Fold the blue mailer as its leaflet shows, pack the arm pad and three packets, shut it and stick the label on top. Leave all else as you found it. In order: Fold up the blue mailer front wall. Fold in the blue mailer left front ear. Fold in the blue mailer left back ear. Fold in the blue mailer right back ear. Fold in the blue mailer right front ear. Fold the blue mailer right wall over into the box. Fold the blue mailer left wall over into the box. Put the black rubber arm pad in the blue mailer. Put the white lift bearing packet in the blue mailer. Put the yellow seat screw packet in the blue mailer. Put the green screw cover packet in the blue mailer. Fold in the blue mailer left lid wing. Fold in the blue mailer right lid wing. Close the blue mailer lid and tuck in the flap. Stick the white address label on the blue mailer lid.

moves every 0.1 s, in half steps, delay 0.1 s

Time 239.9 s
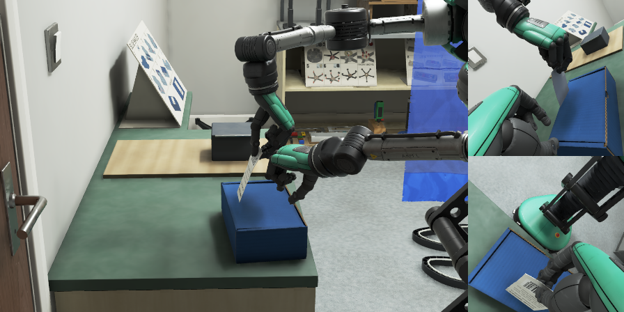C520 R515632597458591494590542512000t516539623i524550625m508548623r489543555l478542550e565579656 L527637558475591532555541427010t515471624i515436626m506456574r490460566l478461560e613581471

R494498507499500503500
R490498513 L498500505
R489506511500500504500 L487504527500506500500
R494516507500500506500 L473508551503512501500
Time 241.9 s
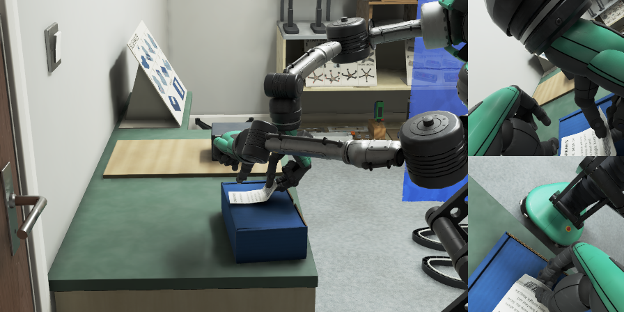C520 R523652600448585493584553512000t516539623i524550625m508548623r489543555l478542550e568588668 L504645601487590542527544414010t515471624i515436626m506456574r490460566l478461560e579599507

R507500506500490500500 L502510499
R507500506500490500500 L500510500
R506500504500492500500 L500508500
R503498503500494500500 L501506502
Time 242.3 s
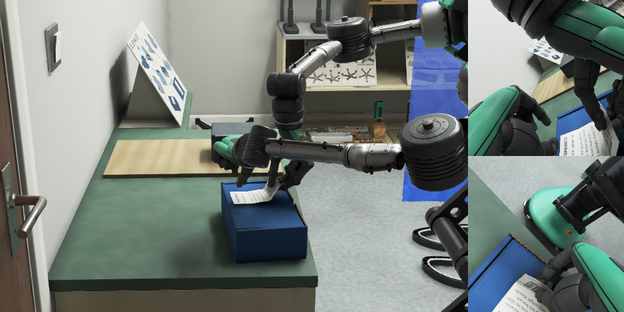C520 R524652601448585489583553518000t516539623i524550625m508548623r489543555l478542550e569588669 L504647601487590542527544414010t515471624i515436626m506456574r490460566l478461560e579600508

R503498503500496500500
hold
R500500500
hold
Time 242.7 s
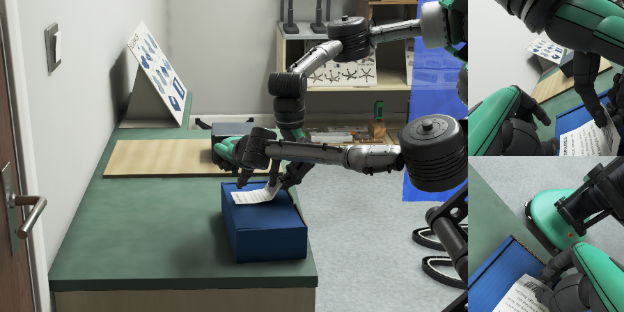C520 R524652601448585488582553520000t516539623i524550625m508548623r489543555l478542550e569588670 L504647601487590542527544414010t515471624i515436626m506456574r490460566l478461560e579600508

Rt501514495i499496498m497491495
hold
L502502499491504495500t500503500i500498500
Rm500493496 L502508499477512485500
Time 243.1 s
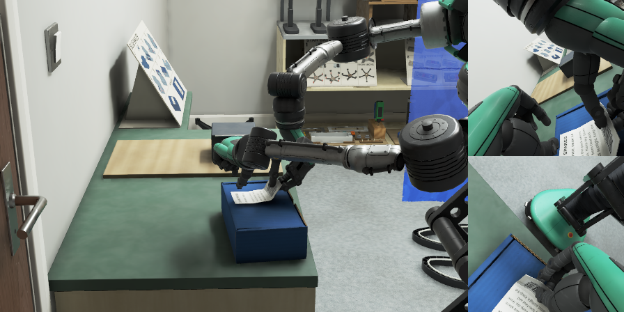C520 R524652601448585488583553520000t515539623i524551625m505548623r489543555l478542550e569588670 L504648601489591540526542413010t515471624i515435626m506456574r490460566l478461560e578599509

L500512500464518480500
L500514500458520476500
L502514499461518477500
L502512499467516481500
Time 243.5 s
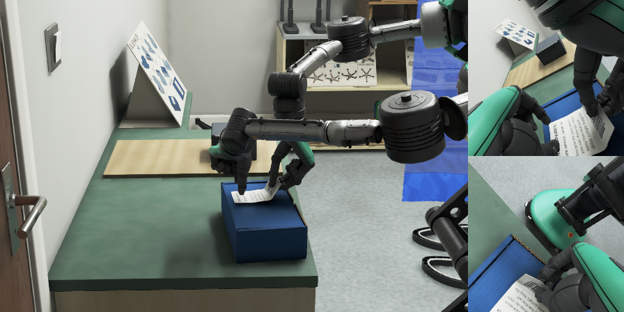C520 R524652601448585488583553520000t516539623i524551625m507548623r489543555l478542550e569588670 L505651599509599514518512402013t515474624i515434626m506456574r490460566l478461560e570591523

L501512497476512488500
L502514499489506494500
L502516499
L500514500
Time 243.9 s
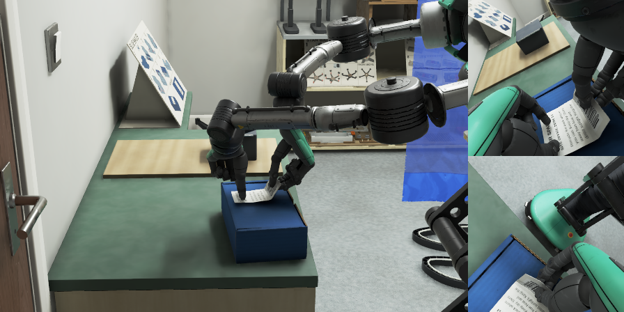C520 R524652601448585488583553520000t516539623i524551625m507548623r489543555l478542550e569588670 L505654598516599502513500401014t515474624i515434626m506456574r490460566l478461560e568590532

L500510500
Rt500514495m498492495 L500510500e501498502
L500512500t499500501
hold
